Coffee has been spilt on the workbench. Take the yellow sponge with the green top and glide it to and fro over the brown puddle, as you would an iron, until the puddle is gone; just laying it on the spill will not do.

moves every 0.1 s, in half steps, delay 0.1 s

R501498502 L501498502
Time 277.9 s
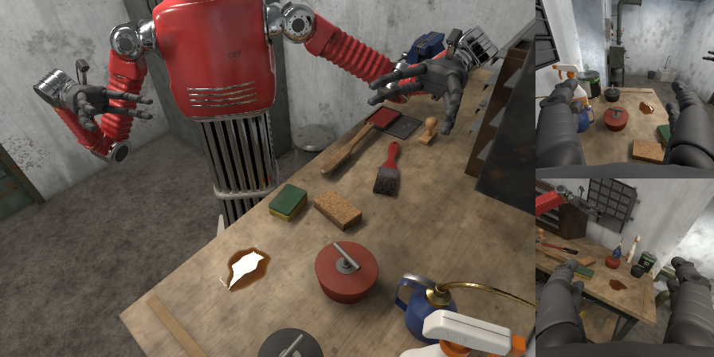C543 R403600416585507448455461420126t518426647i518574647m482574647r482426647e344669481 L550597391428507431431497572126t518574647i518426647m482426647r482574647e578643494

L489508497505502497500t500496500i500504500m500504500r500496500
L469524492513504493500t500493500i500508500m500508500r500492500
L447540487519504487500t500490500i500510500m500510500r500490500
L433554488524504481500t500490500i500510500m500510500r500490500
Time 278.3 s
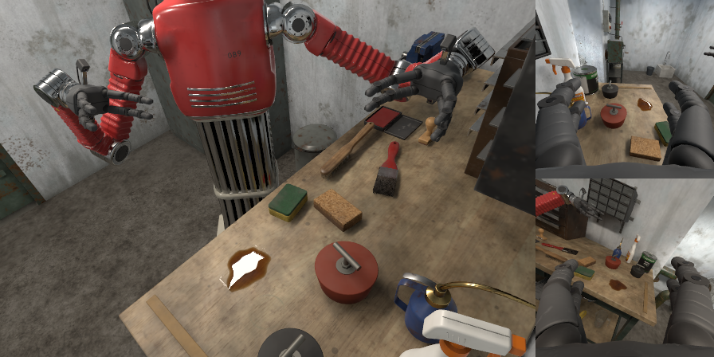C543 R403600416585507448455461420126t518426647i518574647m482574647r482426647e344669481 L546601389427514433432495573120t518569647i518432647m482432647r482568647e579642494

L428560492527504478500t500491500i500510500m500510500r500490500
L425562499529504478500t500493500i500511500m500511500r500489500
L425562505529502476500t500495500i500510500m500510500r500490500
L428558510526500475500t500495500i500504500m500504500r500496500
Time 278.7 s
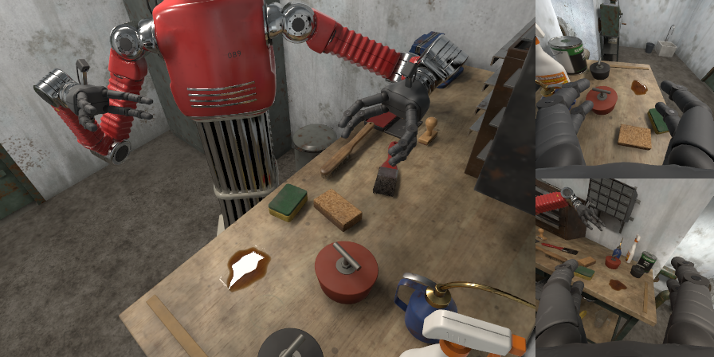C543 R403600416585507448454461420126t518426647i518574647m482574647r482426647e344669481 L531615388429538440433490573096t518557647i518445647m482445647r482555647e583635494

L432556518526500475500t500494500i500504500m500504500r500496500
L434554523526498475500t500498500i500510500m500510500r500490500
L435554529526496473500t500482500i500535496m500535496r500465496
L438550533524496473500t500501500i500499500m500499500r500501500
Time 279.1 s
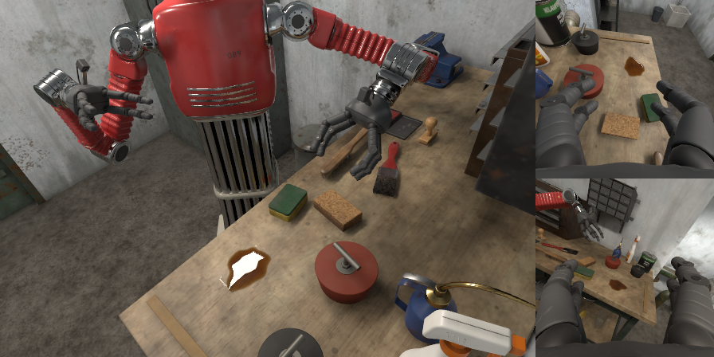C543 R403600416585507448454461420126t518426647i518574647m482574647r482426647e344669481 L517628392439561449430489571082t518552647i518453647m482453647r482546647e586626490

L441548536522494474500t500501499i500491500m500491500r500509500
L442548538524494471500t500501500i500488501m500488501r500512501
L448544538524492471500t500499499i500494499m500494499r500506499
L450542538524492473500t500501500i500496500m500496500r500504500
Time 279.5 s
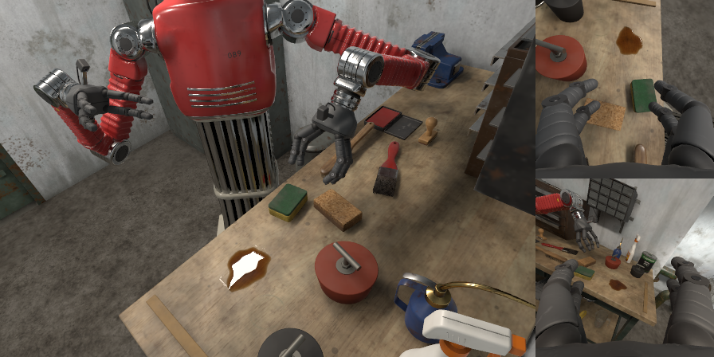C543 R403600416585507448454461420126t518426647i518574647m482574647r482426647e344669481 L505639399456579458425493566077t518548647i518454647m482454647r482546647e583626480

L452540537522490474500i500496500m500496500
L455538534522490474500r500503500
L462530528519490477500
L469524525516492481500
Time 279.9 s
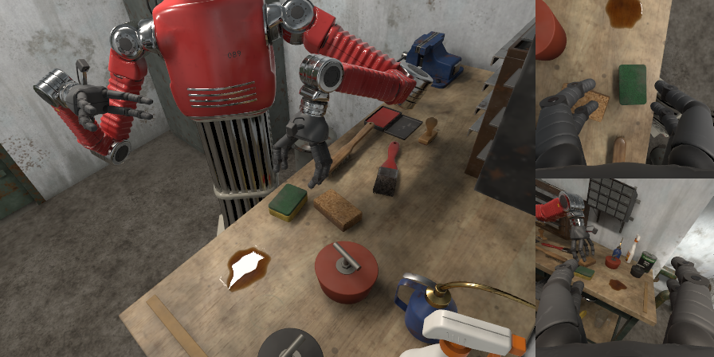C543 R403600416585507448454461420126t518426647i518574647m482574647r482426647e344669481 L496648407475592470420497559083t518550647i518451647m482451647r482550647e575630466

L483512515509496487500
L493504506505498495500e492496486
hold
hold
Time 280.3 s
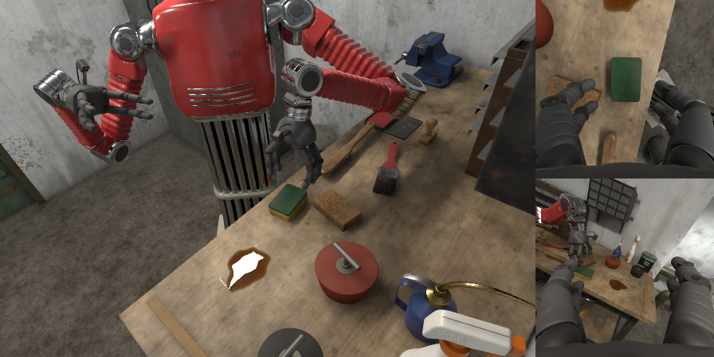C543 R403600416585507448455461420126t518426647i518574647m482574647r482426647e344669481 L493651409483595474418500557083t518550647i518451647m482451647r482550647e569631458

hold
hold
hold
L501496502
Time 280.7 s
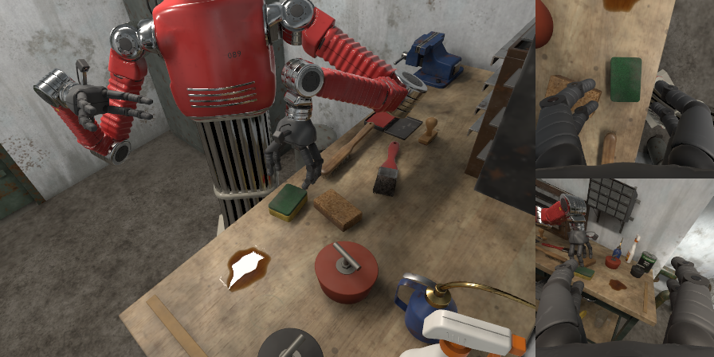C543 R403600416585507448455461420126t518426647i518574647m482574647r482426647e344669481 L493651409482595474418500557083t518550647i518451647m482451647r482550647e569631458

hold
hold
L499500502
L497512497e504494501
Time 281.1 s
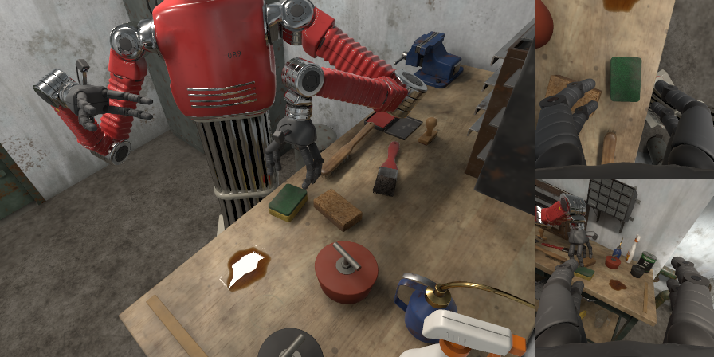C543 R403600416585507448455461420126t518426647i518574647m482574647r482426647e344669481 L493651409482595474418500557083t518550647i518451647m482451647r482550647e569631458

L494526491e507490502
L492542486e501502504
L489552482t500497500i500501500m500501500r500499500e493516506
L490552484t500498500
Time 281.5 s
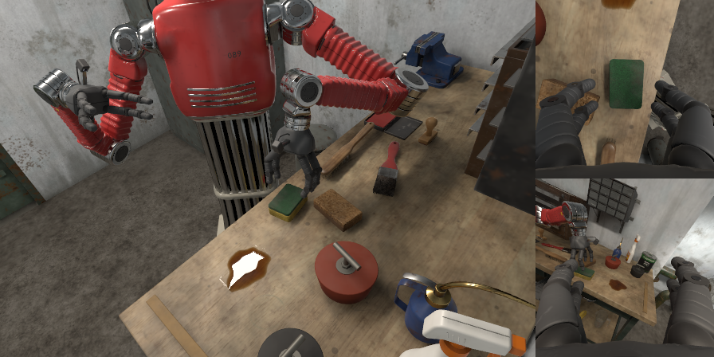C543 R403600416585507448455461420126t518426647i518574647m482574647r482426647e344669481 L492658407483595475418500557083t518550647i518451647m482451647r482550647e570630459

L491540488t500494500i500506500m500506500r500493500
L494532493t500499500i500501500m500501500r500499500
L495522495t500497500i500503500m500503500r500497500
L497510497t500495500i500505500m500505500r500495500
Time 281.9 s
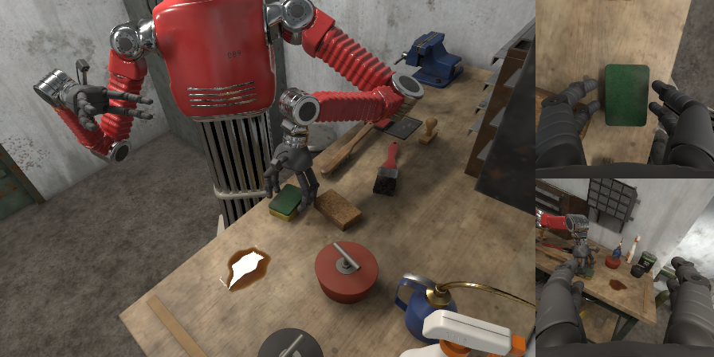C543 R403600416585507448455461420126t518426647i518574647m482574647r482426647e344669482 L490666405482595475418500557076t518546647i518454647m482454647r482546647e568634460

Lt500491500i500509500m500509500r500491500
Lt500490500i500511500m500511500r500489500
Lt500498500i500505500m500505500r500495500
Lt500494499i500510499m500510499r500489499
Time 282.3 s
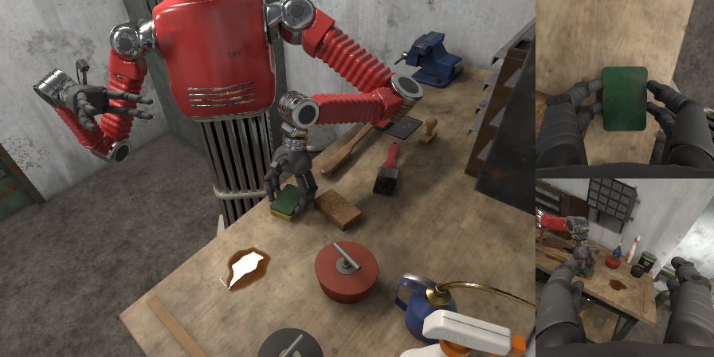C543 R403600416585507448455461420126t518426647i518574647m482574647r482426647e344669482 L490667404482595474418500557059t518537647i518462647m482462647r482539647e568635460

Lt500489498i500516497m500516497r500484497
hold
Lt500490498i500514497m500515497r500485497
L501498502i500508499m500510499r500489499
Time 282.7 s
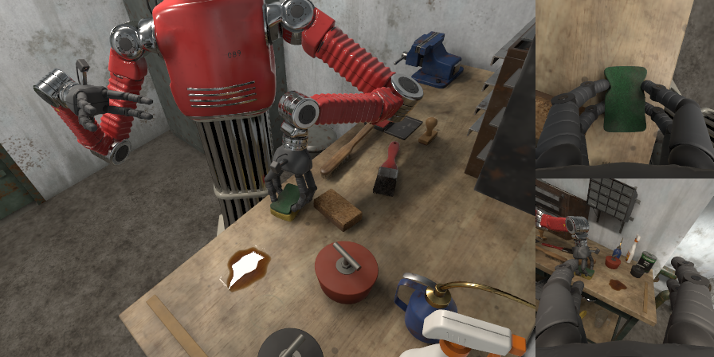C543 R403600416585507448455461420126t518426647i518574647m482574647r482426647e344669482 L490667404482595474418500557043t518530646i518471645m482469646r482531646e568635460

Lt500496500i500505500m500507500r500492500
Li500503501m500504500r500495500
Li500502500
L500494500t500498500i500502500m500503499r500496499
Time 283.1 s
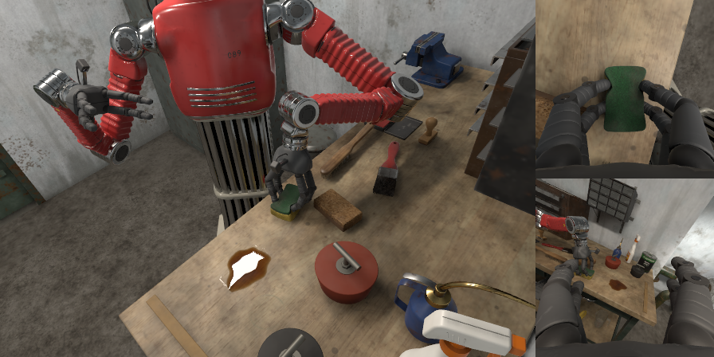C543 R403600416585507448455461420126t518426647i518574647m482574647r482426647e344669482 L490667404482595474418500557041t518528646i518472646m482470647r482530647e568635460

L498474494500498500500t500499500
L494454485500496500500i500502499r500497499
L481446457500488500500i500502500m500504500
L469450428500478500500
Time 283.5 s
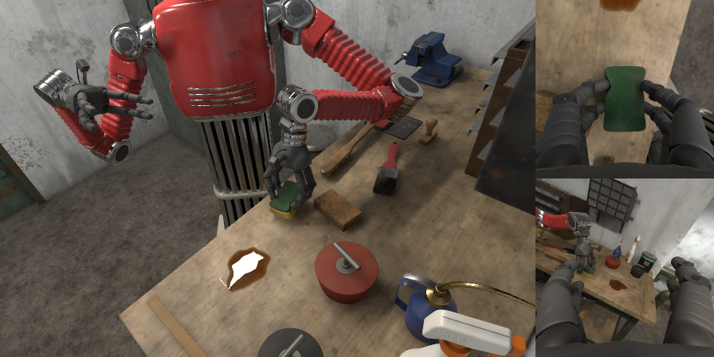C543 R403600416585507448455461420126t518426647i518574647m482574647r482426647e344669482 L489662402483595474416500555043t518530646i518470647m482468647r482532647e567633457

L461466407500472500500m500504500r500496500
L459486399500472500500i500503499
L457502399500472500500
L461512407500474500500
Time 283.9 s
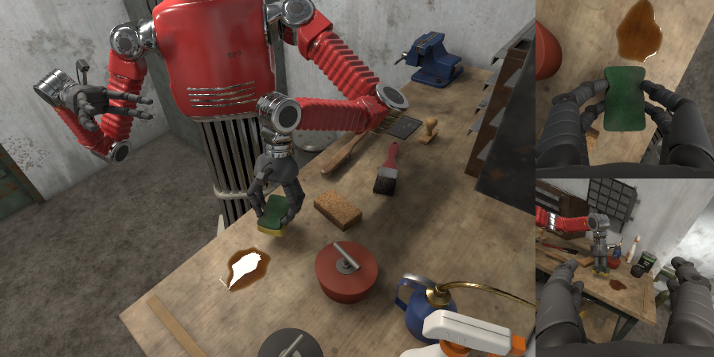C543 R403600416585507448454461420126t518426647i518574647m482574647r482426647e344669482 L481656382488595472408499538045t518530646i518469647m482467647r482533647e553631443

L471526429498480499500t500499500
L483534459498488499500
R501496502 L494524483
hold
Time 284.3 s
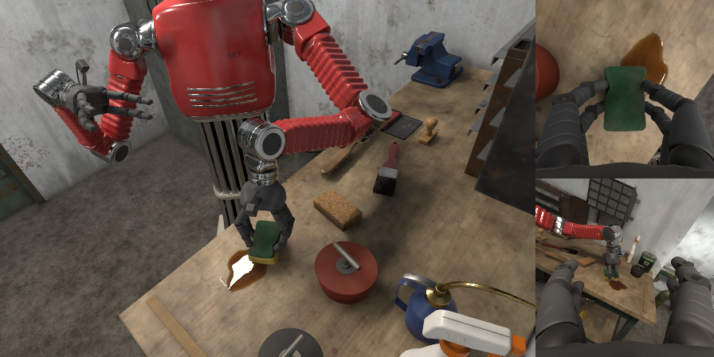C543 R403600416585507448454461420126t518426647i518574647m482574647r482426647e344669482 L476662369492595471403500526046t518530647i518469647m482467647r482534647e541631436

hold
L501498502498500501500m500504499
hold
L501500502
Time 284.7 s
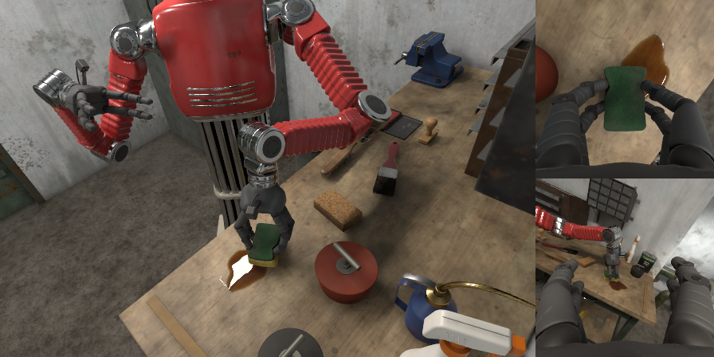C543 R403600415585507448455461420126t518426647i518574647m482574647r482426647e344669481 L476663369492595470403500526046t518531647i518469647m482467647r482534647e541631436

L499510502
L499522502e498518509
L501526502
L500520500
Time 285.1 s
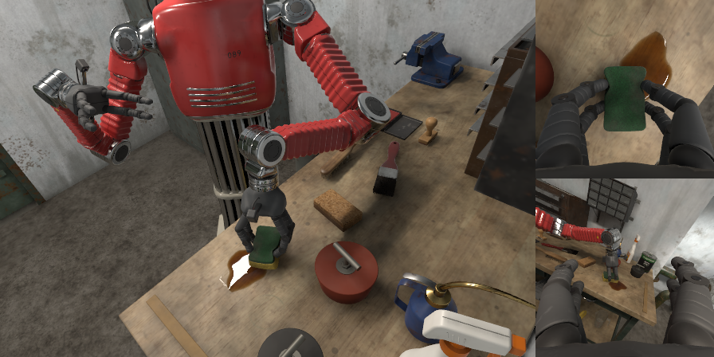C543 R403600416585507448455461420126t518426647i518574647m482574647r482426647e344669481 L476666369492595470403500526046t518531647i518469647m482467647r482534647e541633437

L496508486
L492502471i500503500
L484500446
L479500427
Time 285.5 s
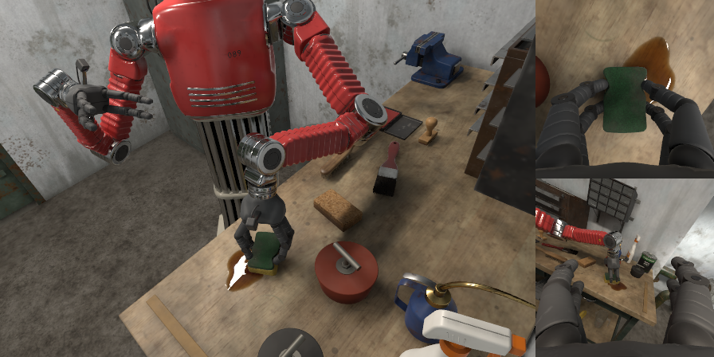C543 R403600416585507448455461420126t518426647i518574647m482574647r482426647e344669482 L475668365492595470403500526046t518531647i518468647m482467647r482534647e539633436

L476500417
L476500422
L472498439
L466498463
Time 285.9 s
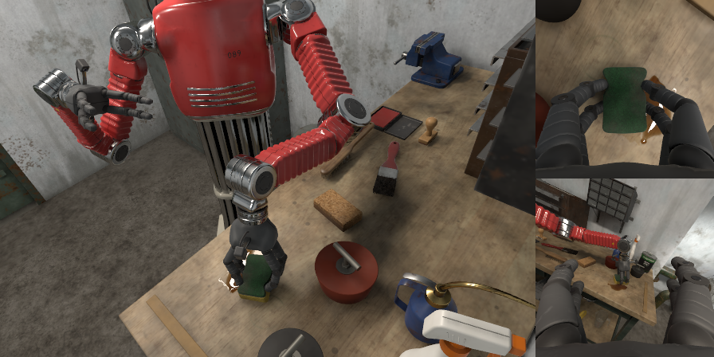C543 R403600416585507448454461420126t518426647i518574647m482574647r482426647e344669482 L470668349492595471403500526047t518531647i518468647m482467647r482534647e527628429

L469498500
L479500530
L499500560e534532520
L514500579e553540530
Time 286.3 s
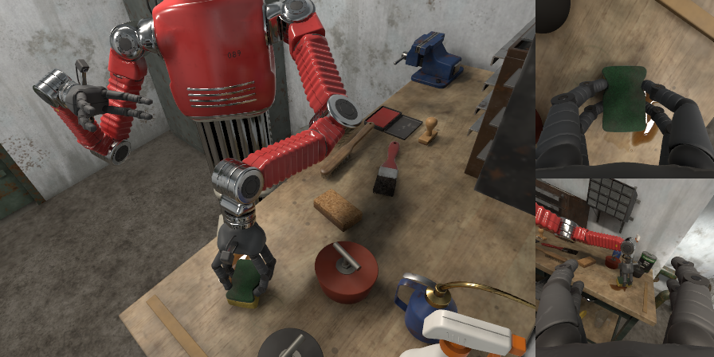C543 R403600415585507448455461420126t518426647i518574647m482574647r482426647e344669482 L465668349492595470403500526047t518531647i518468647m482467647r482533647e522626427

L525498587
L523498587
L509500574
L491500554
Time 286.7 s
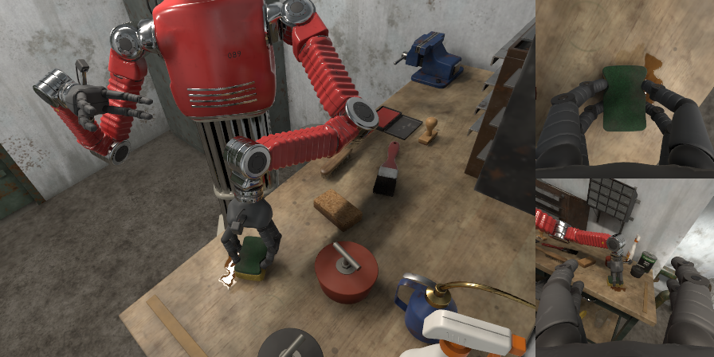C543 R403600415585507448455461420126t518426647i518574647m482574647r482426647e344669481 L468668366492595469403500526047t518531647i518468647m482467647r482533647e533633433

L476500521
L466500490
L468498455
L474498430
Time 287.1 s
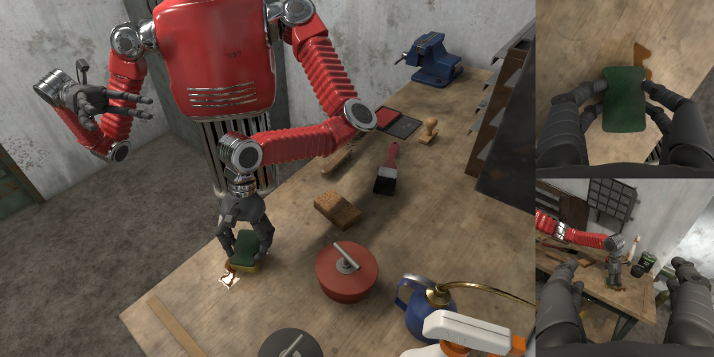C543 R403600416585507448455461420126t518426647i518574647m482574647r482426647e344669481 L463668368492595470403500526047t518531647i518468647m482467647r482533647e532634434

L476498415
L477500419
L471498437
L466498465
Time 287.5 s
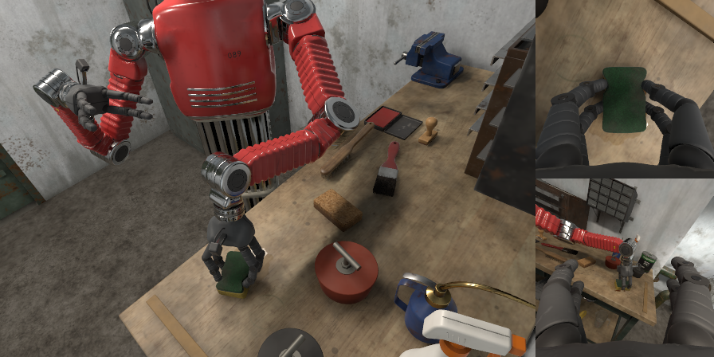C543 R403600416585507448454461420126t518426647i518574647m482574647r482426647e343669481 L458668351492595471403500526047t518531647i518468647m482467647r482533647e520628428

L471500501e475506498
L479498530
L497500559
L514500579
